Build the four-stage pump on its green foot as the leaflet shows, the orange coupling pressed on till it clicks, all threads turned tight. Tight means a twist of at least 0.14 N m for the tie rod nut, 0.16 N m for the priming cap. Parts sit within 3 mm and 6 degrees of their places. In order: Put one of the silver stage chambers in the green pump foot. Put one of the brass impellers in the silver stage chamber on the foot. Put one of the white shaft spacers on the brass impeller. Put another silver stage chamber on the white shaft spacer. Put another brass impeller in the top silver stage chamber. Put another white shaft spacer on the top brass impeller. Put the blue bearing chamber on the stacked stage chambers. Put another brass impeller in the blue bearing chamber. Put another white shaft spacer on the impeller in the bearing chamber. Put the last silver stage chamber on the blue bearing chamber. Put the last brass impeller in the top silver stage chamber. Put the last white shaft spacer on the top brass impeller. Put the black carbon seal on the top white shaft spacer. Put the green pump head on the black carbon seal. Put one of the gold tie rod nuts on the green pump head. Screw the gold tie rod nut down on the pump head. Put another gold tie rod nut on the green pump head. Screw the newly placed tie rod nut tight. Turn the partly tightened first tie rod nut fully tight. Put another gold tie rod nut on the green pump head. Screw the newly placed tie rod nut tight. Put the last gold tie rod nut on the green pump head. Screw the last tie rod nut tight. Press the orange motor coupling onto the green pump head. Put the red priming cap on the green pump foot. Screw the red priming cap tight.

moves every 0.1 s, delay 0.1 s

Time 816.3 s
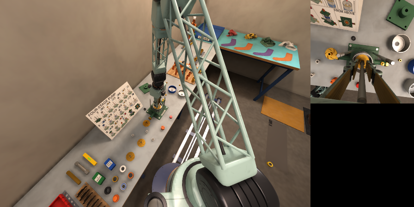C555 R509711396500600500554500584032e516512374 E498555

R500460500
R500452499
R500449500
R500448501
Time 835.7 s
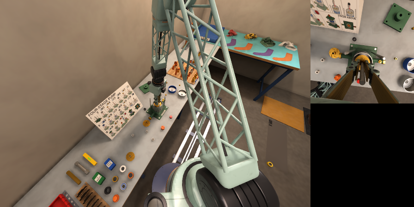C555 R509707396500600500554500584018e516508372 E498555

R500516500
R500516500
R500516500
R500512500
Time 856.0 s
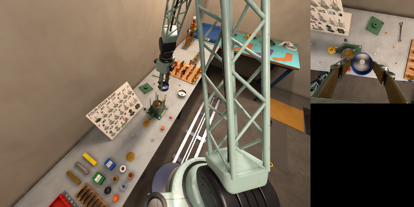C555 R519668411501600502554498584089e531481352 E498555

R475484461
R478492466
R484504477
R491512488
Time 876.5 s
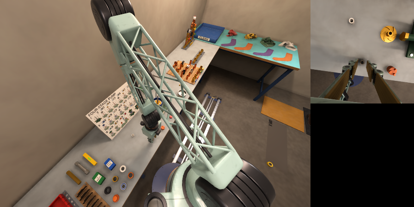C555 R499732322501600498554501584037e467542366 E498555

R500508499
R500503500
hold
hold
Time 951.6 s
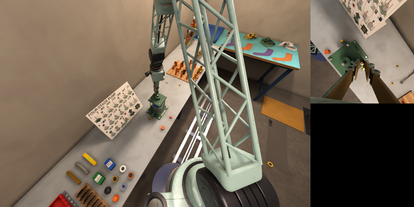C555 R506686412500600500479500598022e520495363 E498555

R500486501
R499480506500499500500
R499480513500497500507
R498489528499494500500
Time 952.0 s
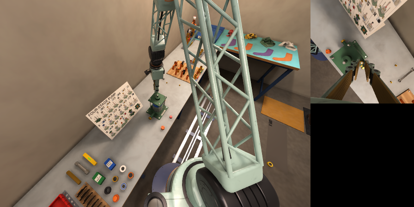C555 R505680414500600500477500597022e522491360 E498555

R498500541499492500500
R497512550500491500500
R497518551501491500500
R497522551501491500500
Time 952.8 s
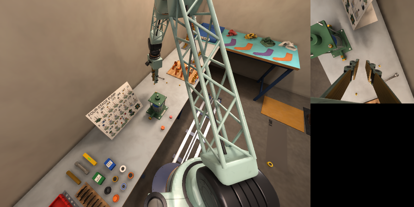C555 R502691453500600497453503588029e521521381 E498555

R497533545503491500500
R498535544503491500500
R498537543503491501500
R498539538504491501500
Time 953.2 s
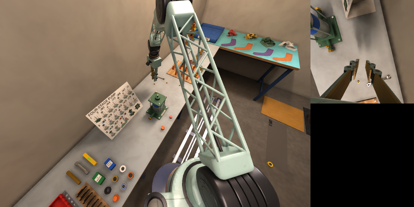C555 R501705473501600497441503581029e521544392 E498555

R498539532504492501500
R498534521504494501500
R500528510503496501500
R500519504
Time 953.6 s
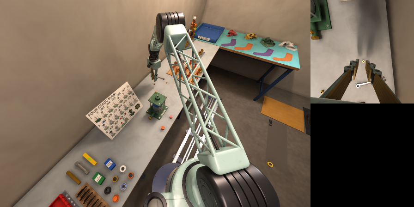C555 R500720484500600498433502574029e521562397 E498555

R500513501
R500507500502500500500
hold
hold
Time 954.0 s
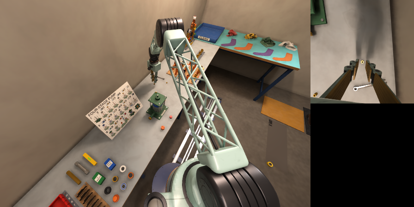C555 R500725485500600499432500573029e521564397 E498555

hold
R500505501500499500500
R500511501500498500500
R501516501500498500500
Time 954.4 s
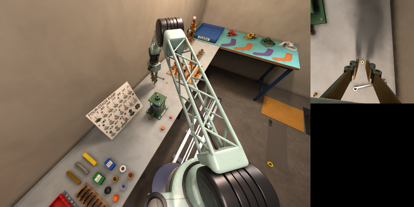C555 R500726485500600500431500573029e521566398 E498555

R501517501501498500500
R501516501
R500512501
R500506500500500500500
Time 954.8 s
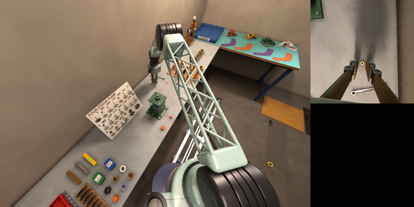C555 R501733485500600500430500571029e521571399 E498555

hold
hold
R500500500500500500471
R500500500
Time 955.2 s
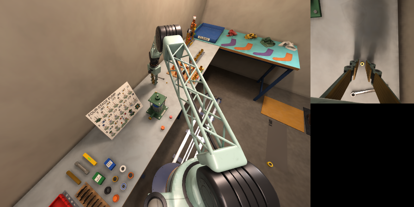C555 R501734485500600500430500571029e521571399 E498555

hold
hold
hold
hold
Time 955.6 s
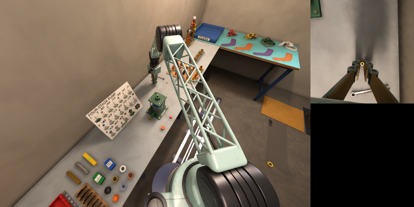C555 R501734485500600500430500571012e521571399 E498555

hold
hold
R500493500
R500485499
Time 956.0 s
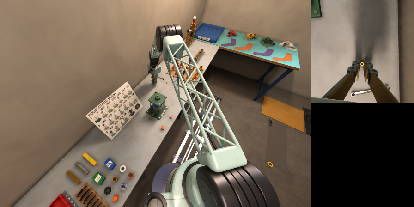C555 R501732485500600500430500571012e521570398 E498555

R501472493500499500500
R501464485500498500500
R502459475499497500500
R504459467498497499500
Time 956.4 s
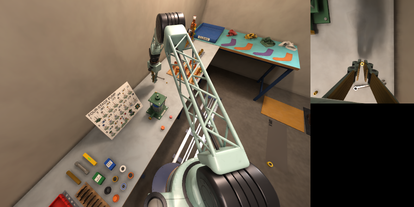C555 R501719479499600502428498569012e521552395 E498555

R504462462497497499500
R504463459497497499500
R505467457497497499500
R505468456497497500500
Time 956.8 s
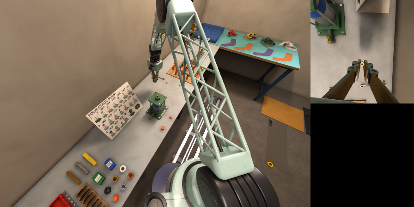C555 R503703461500600503425498566012e522528385 E498555

R505469455497497500500
R505471455496497499500
R505472454496497499500
R506473453497497499500
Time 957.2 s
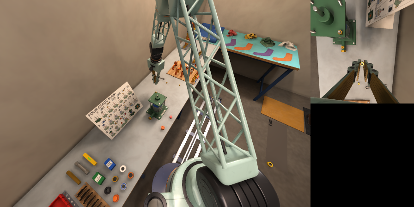C555 R506688439500600502421498562012e523508374 E498555

R506473452497497499500
R505475452497497500500
R505476452497497500500
R505477451497497499500
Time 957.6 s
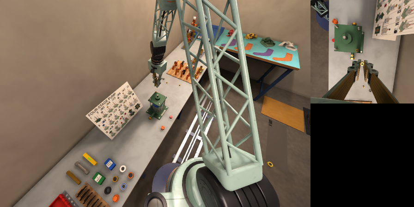C555 R508678421499600503419498558012e524492361 E498555

R505478450497497499500
R505480450497497499500
R506482449497497500500
R506485449497497500500
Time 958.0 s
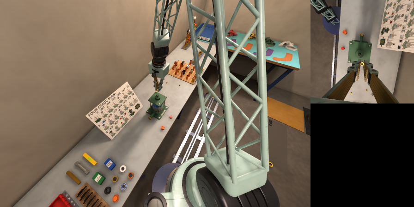C555 R510669399499600503416498555012e525478348 E498555

R505491452497497499500
R504497457497498499500
R503507470
R503513484497499500500
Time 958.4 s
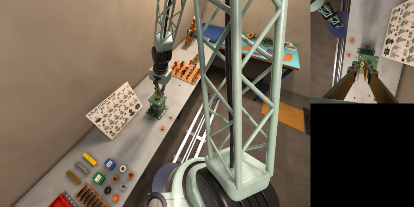C555 R512667381500600502415499552012e525472341 E498555

R501515495
R500512499
R500506500500500500500
hold
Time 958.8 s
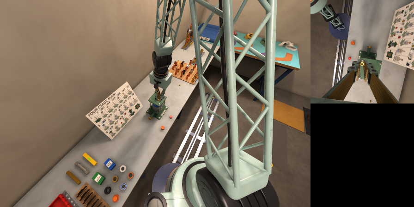C555 R512673379500600500414500551012e524476344 E498555

R500500500
hold
R500501500
R500505500
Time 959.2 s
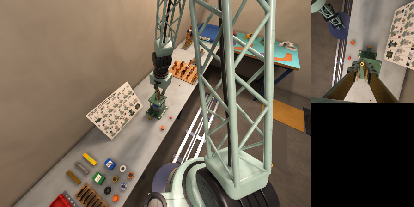C555 R512673379500600500414500551012e524476345 E498555

R500511500
R501518501
R501521501
R500517501
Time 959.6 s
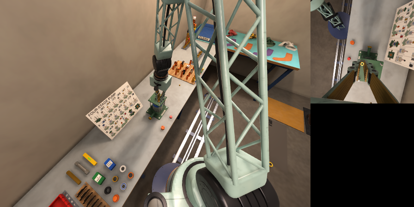C555 R513680379500600499414500551012e522481350 E498555

R500511500
R500507499
R500508500
R500508500
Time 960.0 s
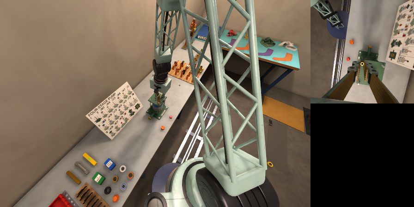C555 R513684379500600500414500551012e521485353 E498555

R500507500500502500500
R500504500500517500500
R500501500501532500500
R500501500500538500500
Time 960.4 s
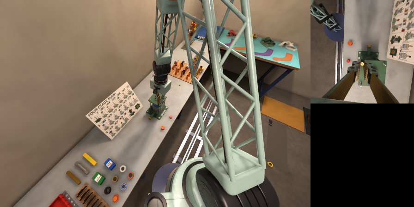C555 R513686380500600500430500571012e521486355 E498555

R500501500500539500500
R500501500500540500500
R500501500500530500500
R500501500499513500500
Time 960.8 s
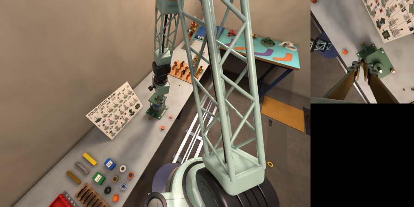C555 R513686380500600500477500597012e521486355 E498555

hold
hold
R500501500500499500510
hold
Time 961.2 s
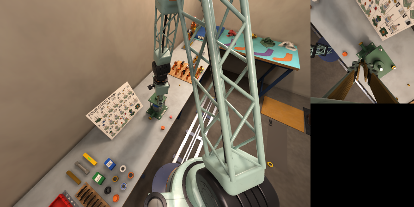C555 R513686379500600500479500598012e520486355 E498555

hold
hold
hold
R494500499
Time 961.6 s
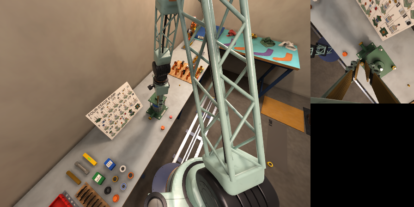C555 R513686379500600500479500598022e520486355 E498555

R485502497
R485502494
R494501492
R513499495
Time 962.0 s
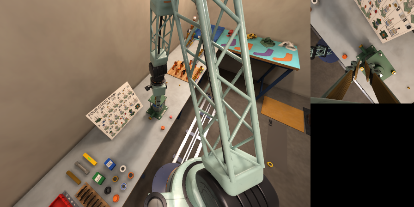C555 R508687377501600500479500598022e516487354 E498555

R531500503500500501500
R532500508
R515500513
R489500510
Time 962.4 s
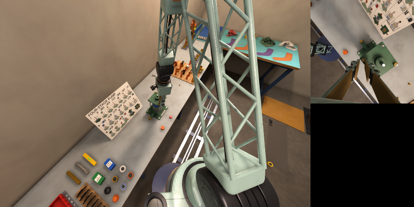C555 R517687381499600500479500598022e524487357 E498555

R469500501
R469500492
R485500488
R512499490
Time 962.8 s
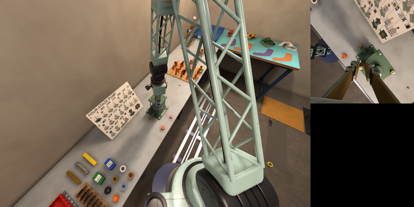C555 R509687377501600500479500598022e516487354 E498555

R532499499
R531501508
R515501513
R489500511
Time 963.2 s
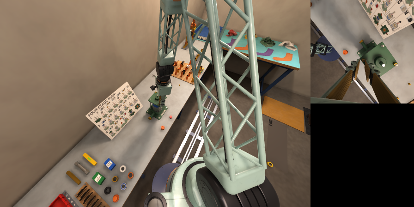C555 R517687381499600500479500598022e524487357 E498555

R469500501
R469500492
R485500487
R511500490
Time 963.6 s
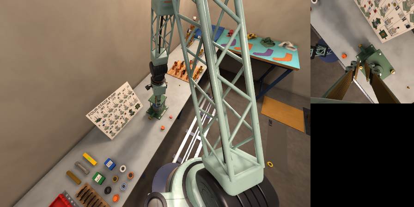C555 R508687378501600500479501598022e516487354 E498555

R532499499
R531500508
R516500513
R489500511
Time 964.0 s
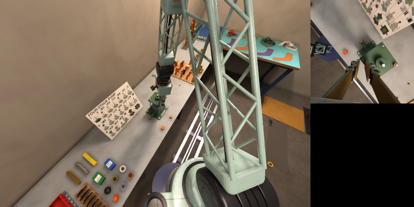C555 R517686381499600500479499598022e524487357 E498555

R468500501
R469500492
R485500487
R511500490
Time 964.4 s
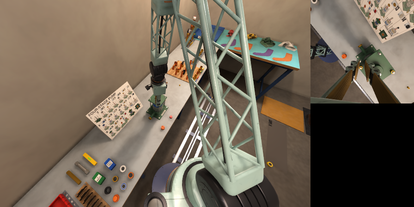C555 R508687378501600500479501598022e516487354 E498555

R532499499
R531500508
R516500513
R489500511
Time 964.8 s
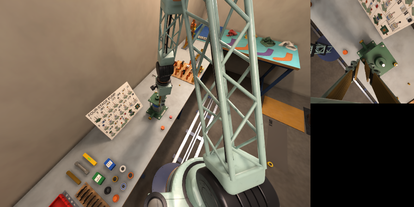C555 R517686381499600500479499598022e524486357 E498555

R468501501
R469501495
R484500495
R504500497
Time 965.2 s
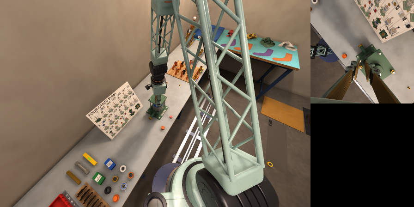C555 R508687379501600499479501598022e517487354 E498555

R515500499
R514500502
hold
hold
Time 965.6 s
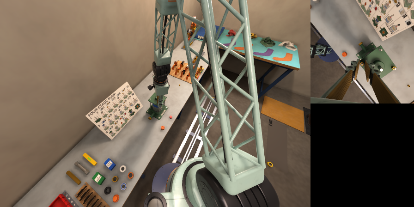C555 R513686380500600500479500598022e520487355 E498555

hold
hold
hold
R500500500500517500500
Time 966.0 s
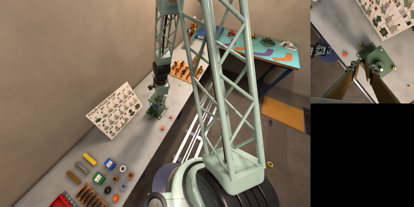C555 R513686379500600500479500598022e521487355 E498555

R500500500500533500500
R500500500500538500500
R500500500500536500500
R500500500500523500500
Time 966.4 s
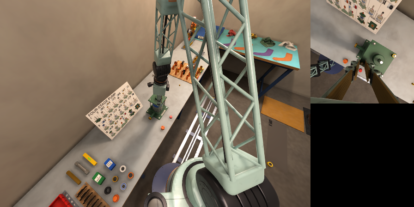C555 R513686379500600500531500595022e521487355 E498555

hold
hold
R500500500500499500478
hold
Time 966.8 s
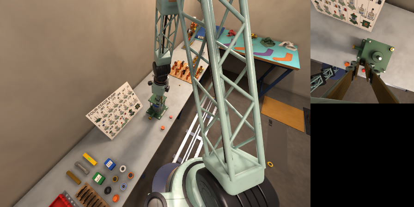C555 R513686380500600500537500593020e520487355 E498555

R500500500500500500500
hold
hold
hold
